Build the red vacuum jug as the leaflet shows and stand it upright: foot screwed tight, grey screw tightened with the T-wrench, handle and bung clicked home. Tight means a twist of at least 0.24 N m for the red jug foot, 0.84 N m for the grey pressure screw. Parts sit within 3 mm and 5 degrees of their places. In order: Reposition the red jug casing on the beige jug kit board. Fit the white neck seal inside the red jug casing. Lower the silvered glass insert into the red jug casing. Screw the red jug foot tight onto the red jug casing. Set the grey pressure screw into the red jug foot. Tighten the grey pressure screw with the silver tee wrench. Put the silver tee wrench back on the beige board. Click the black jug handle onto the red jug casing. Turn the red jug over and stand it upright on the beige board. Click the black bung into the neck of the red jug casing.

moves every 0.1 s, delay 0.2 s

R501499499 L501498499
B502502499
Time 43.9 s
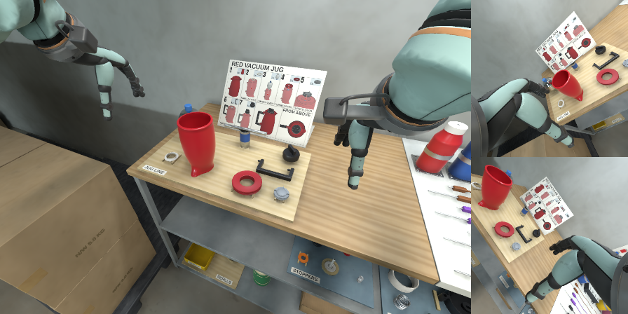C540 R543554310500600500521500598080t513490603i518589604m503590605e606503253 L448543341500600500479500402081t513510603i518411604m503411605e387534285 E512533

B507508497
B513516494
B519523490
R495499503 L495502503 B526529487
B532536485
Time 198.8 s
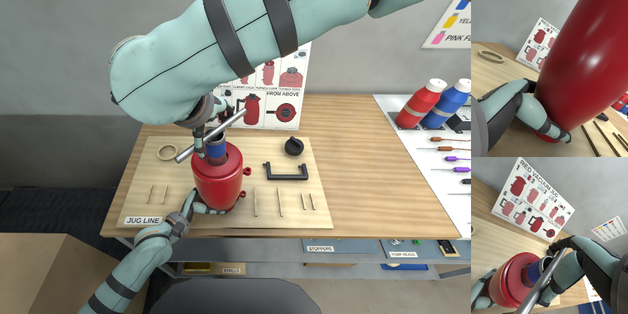C553 R491574318500600499553501585080t504494601i520589604m509590605e547502295 L490633316594524526526500404080t511505604i517410603m503414606e418622219 E500548

L501498499
Rt516499501m489498500
hold
Rm489498500
hold
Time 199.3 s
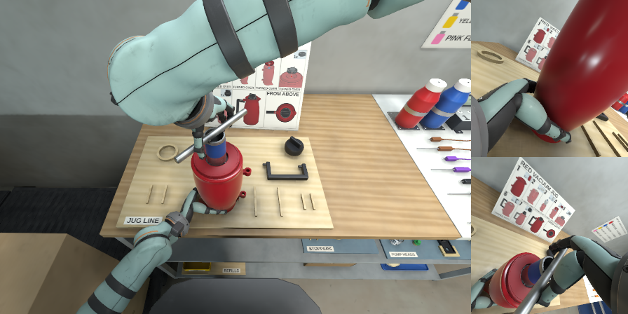C553 R491574318500600500552500585080t504494602i520589604m507590605e547502295 L490633316594524525526500403080t511505604i517411603m503414606e418622219 E500548

Rt517499501
hold
hold
Rm493498500
Rm494498500
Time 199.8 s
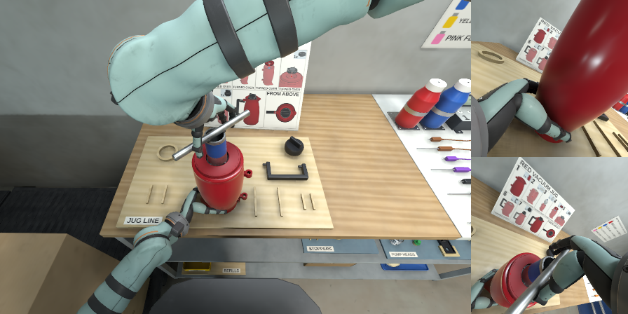C553 R491574318500600499553500585080t509493602i520589604m502590605e547502295 L490633316594524526527500404078t511505605i517412604m503415607e418622219 E500548

hold
Rm495497500
Rm495497501
Rm496498501
hold
Rm497497500
hold
Rm497497500
Rm497497501 Lt510445492
Rm497497501
Rm497497501
hold
Rt510500500
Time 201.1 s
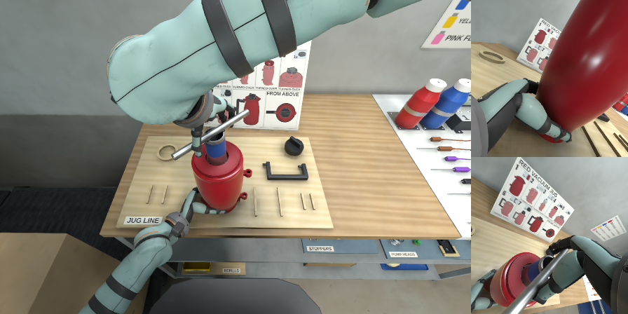C553 R491574318500600500554500584080t511494603i520589604m505590605e547502295 L490633316593524527527500404078t512504605i517412604m503415607e419622219 E500548

hold
Rt509500500
hold
hold
Rm496496501
Lt508445492
hold
Rt508499500
hold
hold
Rt508500500
hold
Rm495496500
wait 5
R501499498500494500500t508500500e503496498
R501500498500482500500m495498501
R502500498500472500500t506500500m497498501
R502499498500464501500t501499501m498499501
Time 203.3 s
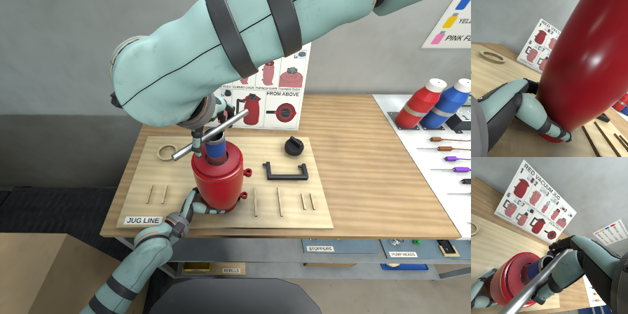C553 R491574318500600500545500589080t514494602i520589604m503588605e548501294 L490633316593524527528501404078t512504605i517412603m503415607e419622218 E500548

R502498498500460501500t496497501m503502500 Lt504445492i502526502
R502499498500458500500t495506502i500494501m504499499
R501499498500458500500t496509501i500491501m504493499 Lt500446492
R501499499500460501500m502490500
R501499500500466501500t499504500i500494500m501495500 Lt499446492
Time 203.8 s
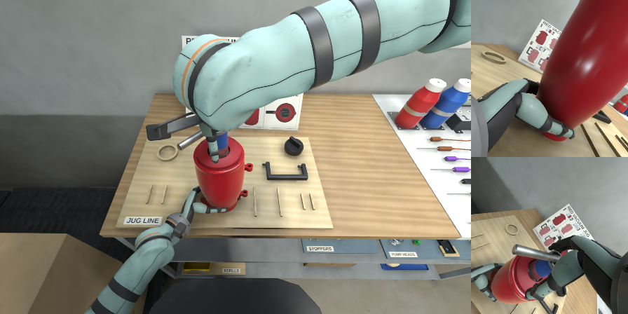C553 R491575317501600499474501597078t514495604i520585605m504586605e567513302 L490633316593524529530500405078t518504605i516412603m502415606e421623217 E500548

R501499499500475501500t500503500i500498500
R501498499500487501500t500501500i500498500m500498500 Lt499446492
hold
R500499499500499500500t500499500 Lt499446492
hold
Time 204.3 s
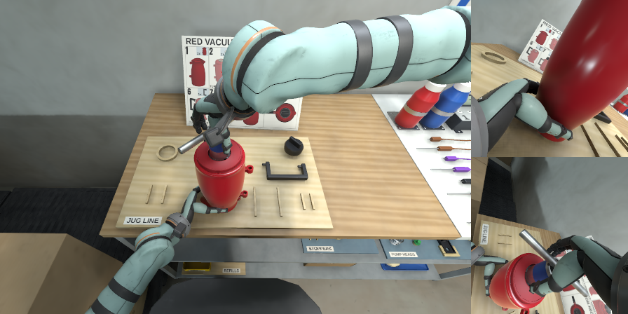C553 R491574317500600500433500575064t513502604i520578605m505579605e581528304 L490633316593524529530500405078t514503605i517412603m502415606e421623217 E500548

hold
hold
hold
hold
R502498499500498500500t500506500i500494500m500495500
R504498500500496500500
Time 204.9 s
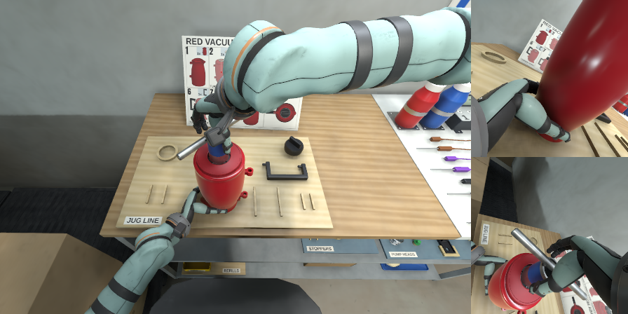C553 R491575317500600500433500574064t513501604i520578605m505578605e582528304 L490633316593524529530500405078t510503605i517412603m503414606e421623217 E500548

R505498501500496500500m500495500
R504498501500497500500t500506500i500497500
R503499500500498500500t499501500i500499500
hold
Rt500498500
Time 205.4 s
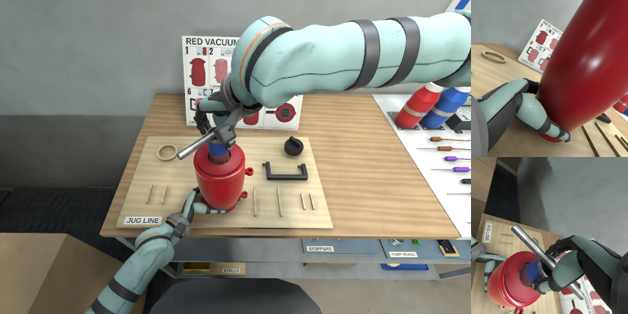C553 R493574318500600500429500570050t513509604i520571605m505572605e584529304 L490633316593524529530500405078t510503605i517412603m503414606e421623217 E500548

Rt500503500i500497500m500497500
Rt500505500i500495500m500495500
Rt500505500i500495500m500495500
Rt500505500i500495500m500495500
Rt500504500i500495500m500495500
Rt500504500i500495500m500495500
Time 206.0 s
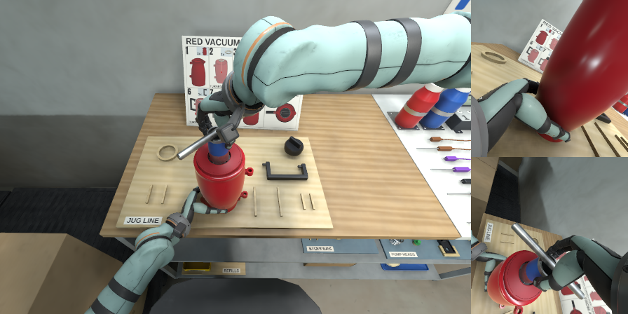C553 R493574318500600500429500570042t513512604i520566605m505567605e584530304 L490633316593524529530500405078t510503605i517412603m503414606e421623217 E500548

Rt500499500i500501500m500495500
Rt500503500i500499500m500498500
Rt501512498i499495499m500496498
Rt501517497i499492499m500494498
Rt501512498i499494499m500495498 Lt505446493
Rt501513498i499493499m500494498
hold
Rt501514497
hold
Rt501515497m500493498
Ri500492499
Rt501516497
hold
Ri499492498
Rt501517497m500492498
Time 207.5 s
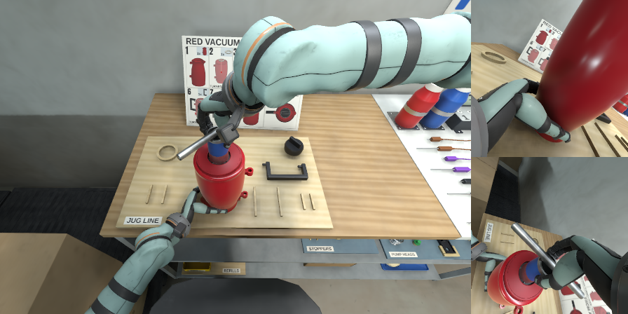C553 R493574318500600500429500570034t513515604i520563605m505562605e584530303 L490633316593524529530500405078t510504605i517412603m503414606e421623217 E500548

Ri499491498
R500497499t501518496
R500490499
R500482500m500491497 Lt506446493
R502481505500503500500t502519495i498490498
R503483512500506500500
R505489523500510500500
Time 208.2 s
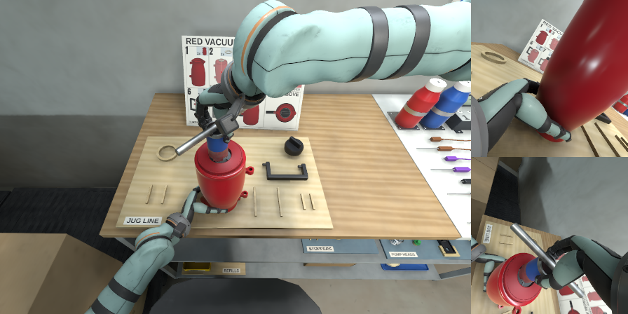C553 R493570319500600500429500570034t512515604i521563605m505562605e584527303 L490633316593524529530500405078t512504605i517412603m503414606e421623217 E500548

R507495532501514500500
R508498538501516500500
R509499540501517499500
R509504540501518499500
R508511539501518499500
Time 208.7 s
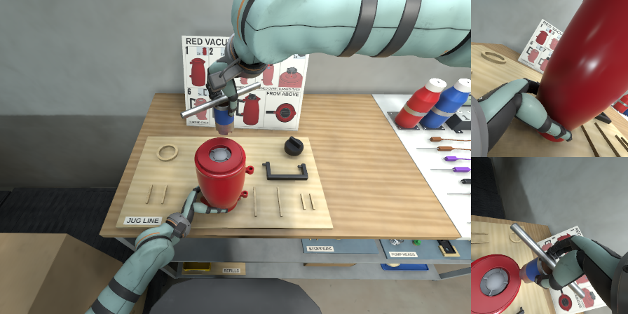C553 R497568338501600499451501587034t513516604i520563605m505562605e582524303 L490633316593524529530500405078t513504605i517412603m503414606e421623217 E500548

R507521536502517500500
R507531532502516500500
R506538526501514500500 Lt502446493
R505542520501512500500
R504545514501510500500
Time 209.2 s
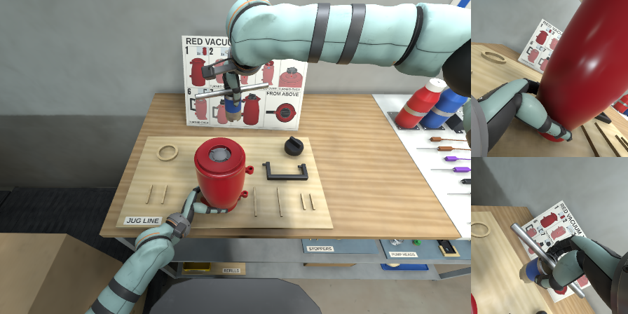C553 R501582357502600499480501598034t513516604i520563605m505562605e575532306 L490633316593524529530500405078t513504605i517412603m503414606e421623216 E500548

R503547511501509499500
R502546510501508499500
R502542509501507500500
R502535506501506500500
R502527504501504500500 Lt501446493
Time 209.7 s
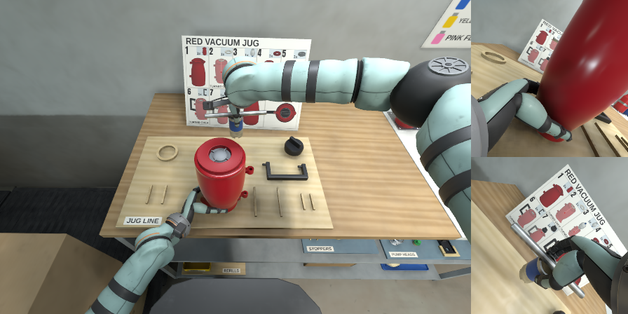C553 R503606364503600499495501600034t513516604i520563605m505562605e569544309 L490633316593524529530500405078t513504605i517412603m503414606e421623216 E500548

R501518501501502500500
R500512500
R500510499501501501500
R501509499
R501508499
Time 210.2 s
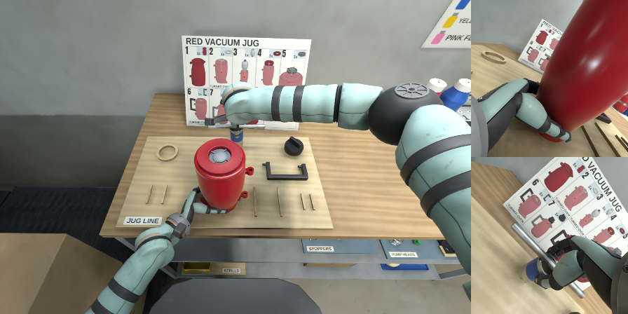C553 R503619367503600500501500600034t513516604i520563605m505562605e565554309 L490633316593524529530500405078t511504605i517412603m503414606e421623216 E500548

R500508499
hold
R500500498
hold
hold
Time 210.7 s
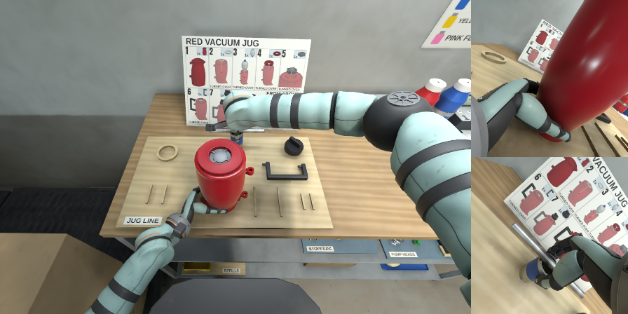C553 R503623367502600501501499600034t512516604i520563605m505562605e565557309 L490633316593524529530500405078t511504605i517412603m503414606e421623217 E500548

hold
hold
Rt503519496
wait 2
R500501498t502510498i500495499m500496499
Rt499500500i500500501m500500501
Rt500499500i500501500m500501500
Rt500498500i500501500m500501500
Rt500498500i500502499m500502499
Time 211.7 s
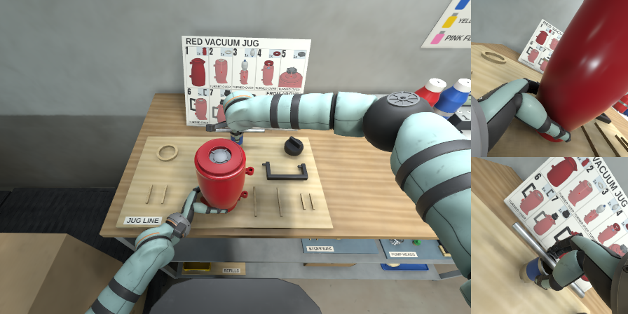C553 R503623367502600501501499600036t512515604i520564606m505563606e565557309 L490633316593524529530500405078t511504605i517412603m503414606e421623217 E500548

Rt500497500i500502500m500502500
Rt501492500i500508500m500509500
hold
hold
hold
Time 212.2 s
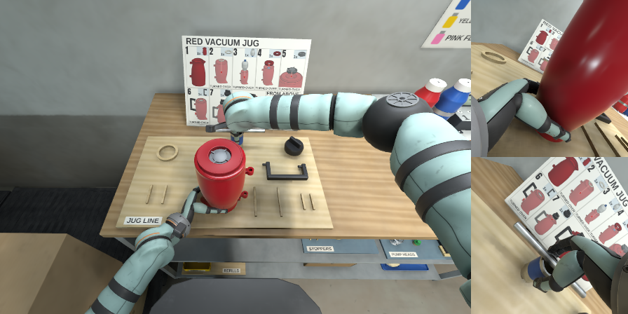C553 R503624367502600500501500600049t512509604i520570605m505570605e565557308 L490633316593524529530500405078t511504605i517412603m503414606e421623217 E500548

hold
hold
R501494499
R501487499
R500481499
R500477499
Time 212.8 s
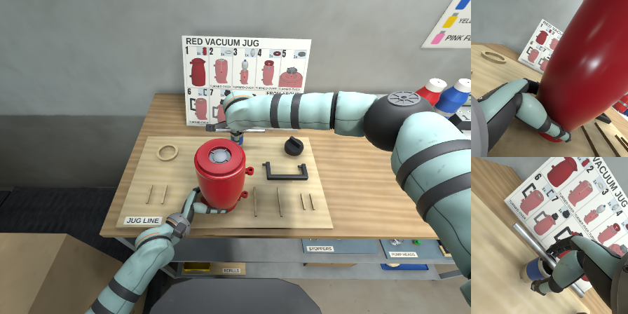C553 R503622367502600500501500600055t513505604i520573605m505574605e565557308 L490633316593524529530500405078t511504605i517412603m503414606e421623217 E500548

R500478499
R500481499
R501488499
R501494499
hold
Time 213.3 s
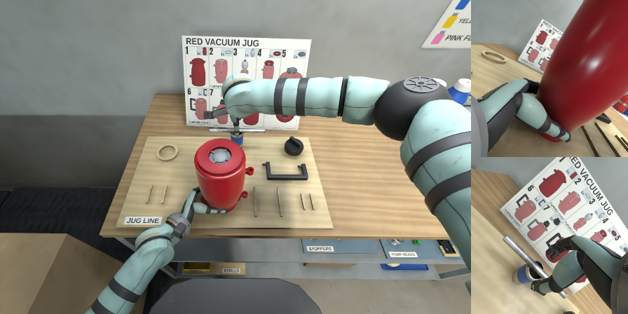C553 R503612367502600501501499600055t513505604i520573605m505574605e567551309 L490633316593524529530500405078t511504605i517412603m503414606e421623217 E500548

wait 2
Lt501472501i500513503m500517500
Lt500501500i500500501m500501500
Li500499500m500499500
Lt500501500i500499500m500499500
Lt501499500i500499500m500498499
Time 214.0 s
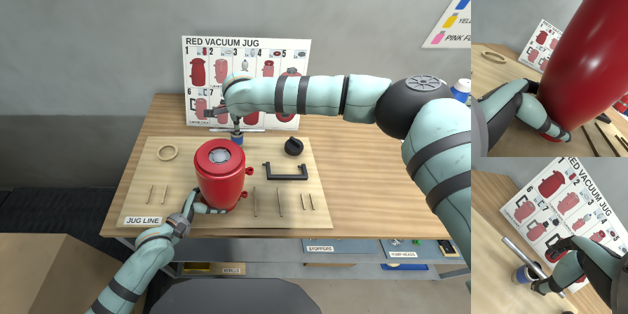C553 R503612367502600500501500600055t513505604i520573605m505574605e567551309 L490633316593524529530500405081t510507604i516410603m503413606e421623217 E500548

Lt501500500i501498500m500498498
Lt502507497i501493496m500491495
Lt502514493i502489492m500485491
Lt503517491i502488490m501485491
Lt505511493i501493493m501492494
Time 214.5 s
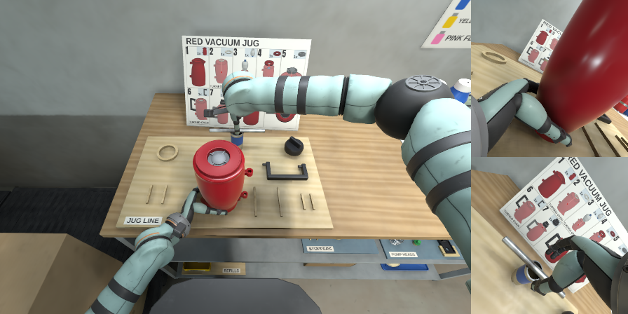C553 R503612367502600500501500600055t513505604i520573605m505574605e567551309 L490633316593524529530500405081t511512602i517403601m503406603e421623217 E500548

Lt502505497i500498498m501498499
Lt500501500i500502502m500501501
hold
Lt497499499
hold
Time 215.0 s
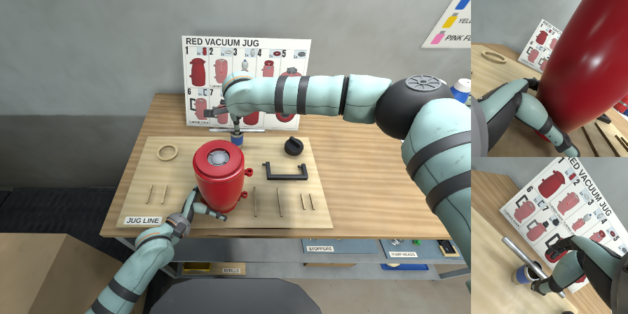C553 R503612367502600500501500600055t513505604i520573605m505574605e567551309 L490633316593524529530500405081t514525596i518396594m504396596e421623217 E500548

Lt499500499
hold
Lt501500500
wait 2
L504499500
L508498501
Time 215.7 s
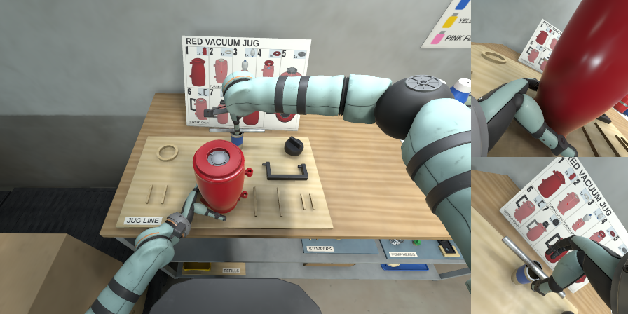C553 R503612367502600500501500600055t513505604i520573605m505574605e567551309 L490633316593524529530500405081t513524595i518397596m503396597e421623217 E500548

L506498501
hold
hold
Lt500497502i500503502m500503502
Lt500495503i500505503m500505503
Li500505504m500505504
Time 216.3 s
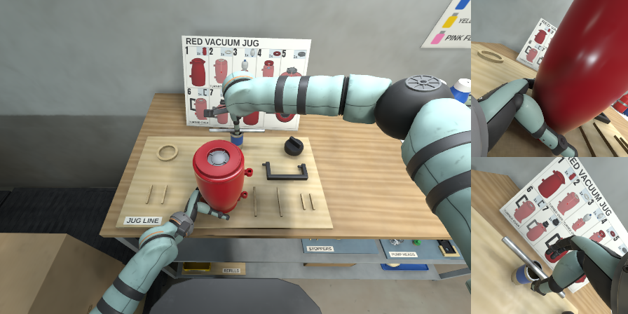C553 R503612367502600500501500600055t513505604i520573605m505574605e567551309 L492633316593524529530500405081t513524595i518398596m503397597e424624217 E500548

L501499499t500497502i500505503m500505503
Li500505503m500505503
Lt500499501i500506504m500506503
Lt500498501i499500500m500505503
Lt500497501i500500499m500505502
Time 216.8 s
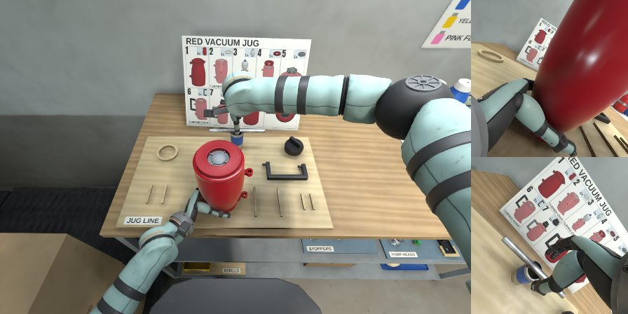C553 R503612367502600500501500600055t513505604i520573605m505574605e567551309 L492633316593524529530500405081t513519599i518404601m503405603e424624217 E500548

Lt500497502i500500499m500505502
Lt500496502m500505501
Lt500499501
Lt501501499i500499498m500505500
Li500499498m500505500
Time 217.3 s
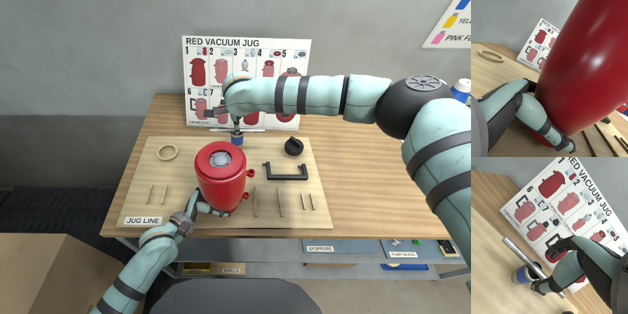C553 R503612367502600500501500600055t513505604i520573605m505574605e567551309 L492633316593524529530500405081t512516601i518405602m503412605e424624217 E500548

Li500499498m500505500
Li500498498m500505500
Lt500496502i500507503m500501501
Lt500487504i500514505m500504500
Lt500478505i500518505m500508500
Lt501477504i500517504m500510500
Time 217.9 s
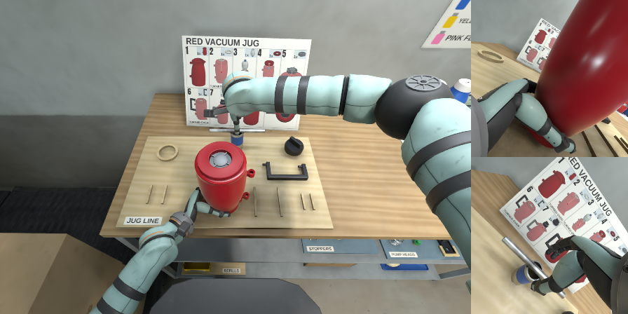C553 R503612367502600500501500600055t513505604i520573605m505574605e567551309 L492633316593524529530500405081t513515600i517408603m504418606e424624217 E500548

Lt501480503
Lm500510500
Li500513503
hold
Ri500501500
Rt500498501i500503501m500501500
Rt500493501i499508501m500505501
Rt500489500i498512500m499510501
Rt500488499i498512499m498513500
Rt500491498m498511499
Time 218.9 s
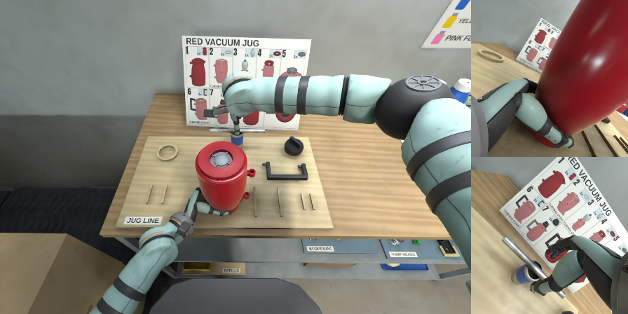C553 R503612367502600500501500600065t513500605i520580606m505577606e567551309 L492633316593524529530500405081t513511602i517413605m504418605e424624217 E500548

Rm499506499
hold
hold
hold
hold
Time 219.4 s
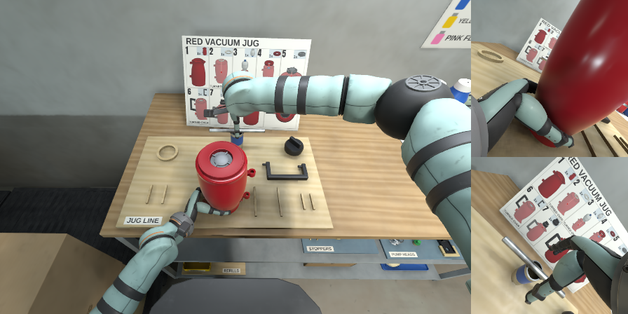C553 R503612367502600500501500600080t513490603i518588605m503589605e567551309 L492633316593524529530500405081t513511602i517412605m504418606e424624217 E500548

hold
Lt500482502m500512500
hold
hold
hold
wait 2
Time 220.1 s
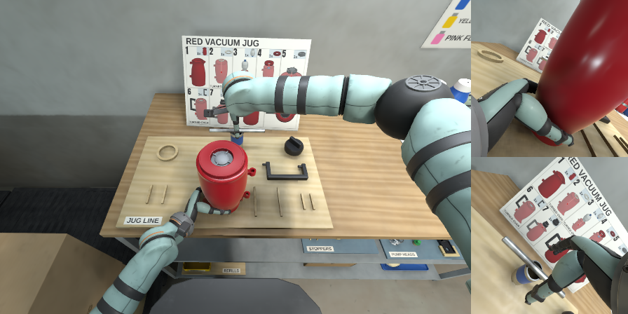C553 R503612367502600500501500600080t513489603i518588605m503589605e567551309 L492633316593524529530500405081t513509603i517411604m504417606e424624217 E500548

Lt499485502m500515500
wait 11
Lt498486502i501515504m499515500
hold
hold
hold
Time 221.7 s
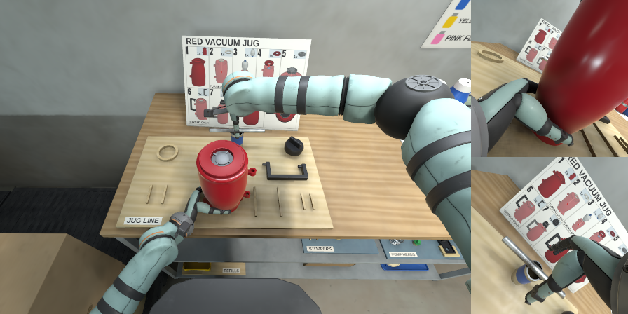C553 R503612367502600500501500600080t513489603i518588605m503589605e567551309 L492633316593524529530500405081t512509603i517410604m504417606e424624217 E500548

hold
hold
hold
hold
hold
hold
hold
hold
hold
Lt500486502i501516504
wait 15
R507493494500500501500t500508502i500497501m500497500e510492499
R516487488500500502500t500514502i500491501m500492500
R525487481500500503500t500516501i500489500m500488500
R533490475499500505500t500512500m500488500
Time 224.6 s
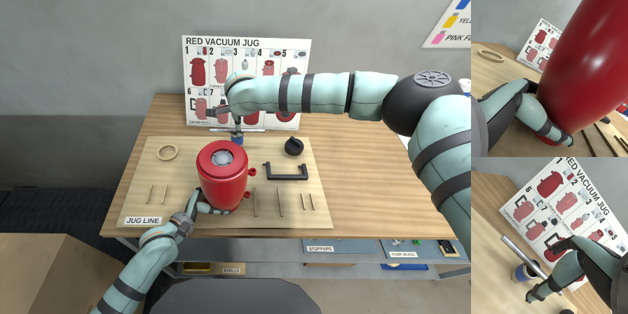C553 R506609364501600501501499600076t513496604i518583606m503586605e572548308 L492633316593524529530500405081t513510603i517411604m504417606e424624217 E500548

R538494471499499506500t500510500i500496498m500488500
R541497470499499506500t500506500i500493499m500488500
R541502470499500506500t500507500i500488500m500490500
R540507470499500506500t500506499i500497500m500501500
R538514471499500506500t500501500i500499500m500498500
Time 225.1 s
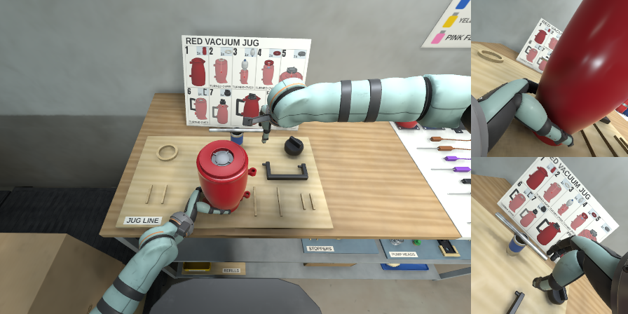C553 R524607351491600501501499600046t513511605i518571605m503568605e593545302 L492632316593524529530500405081t513510603i517411604m504417606e423624217 E500548

R535520473499500505500i500499500m500499500
R530524477499500504500t500506499i500493499m500495499
R524525481499500503500t500501500i500498500m500498500
R517522486500500502500t500503500i500498500
R510516491500500502500t500498500e506506492
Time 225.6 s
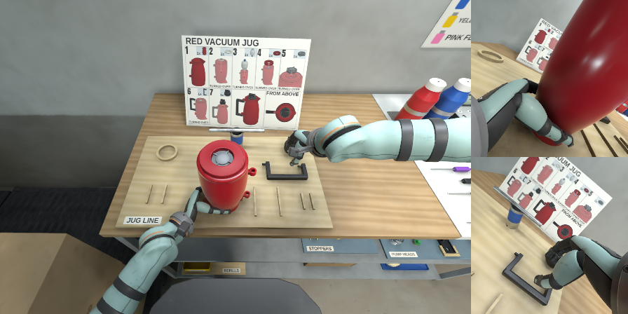C553 R542617338481598500501500600035t513517604i518564605m503564605e614550287 L492632317593524529530500405081t513510603i517411604m504417606e423624217 E500548

R504508495e502501497
R501501498m500499500e499502500
hold
hold
hold
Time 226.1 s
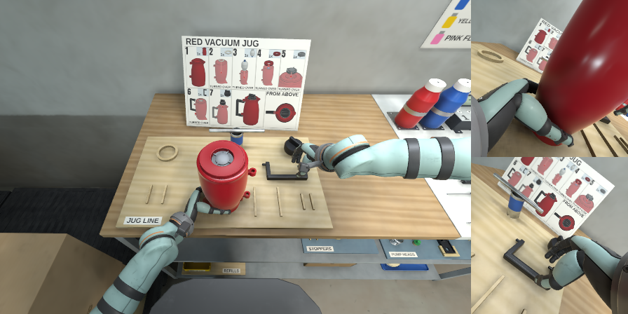C553 R546624335479598500501500600036t513515604i518563605m503564605e618553282 L492633317593524529530500405081t513510603i517411604m504417606e423623217 E500548

hold
R499498500
hold
hold
hold
hold
